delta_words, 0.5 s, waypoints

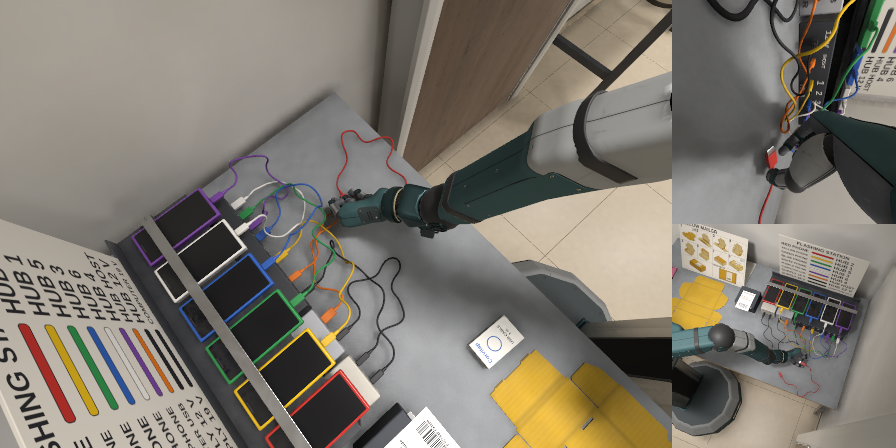R -17 699 286, -33 66 68, -90 0 -44, 14, tips 15 27 124, 15 68 126, 6 44 74. Base. Camera 719, -5 95 31, 100 5 0

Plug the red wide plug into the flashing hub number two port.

R down 10 tipaway 0 close 4t500505500i500495500m500500499 B500500500
